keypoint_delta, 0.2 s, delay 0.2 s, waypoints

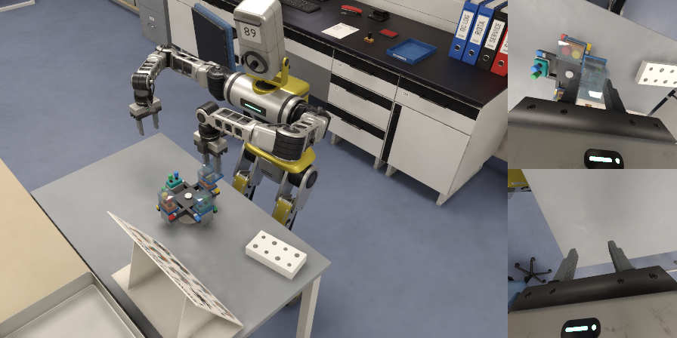R -393 1029 1467, 0 100 0, -72 0 -69, 56. L -125 979 1186, 1 100 0, 74 -1 -67, 40. Base. Camera 1202, 1 64 77, 100 -2 0

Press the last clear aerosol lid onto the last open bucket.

R500500500500500499499499500 L405489537489499511510499490 B499500499
